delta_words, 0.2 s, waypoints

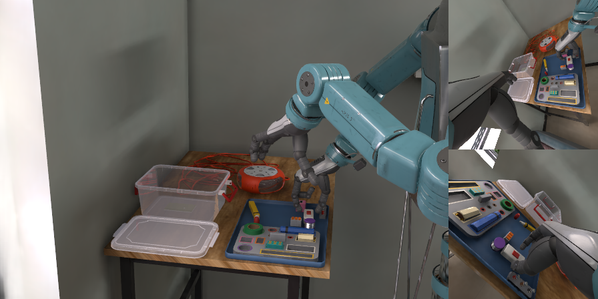R 213 563 1314, -2 100 0, -99 -2 14, 18, tips 15 24 125, 16 69 125, 6 43 74. L 118 374 1031, 0 100 0, 56 0 -83, 96, tips 15 36 106, 21 -129 107, 4 -130 108. Base. Camera 598, 0 30 95, 100 -1 0

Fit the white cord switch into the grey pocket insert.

R down 9 tipaway 0 close 1t500500500i500500500m500500500 Lt500500501m500500500
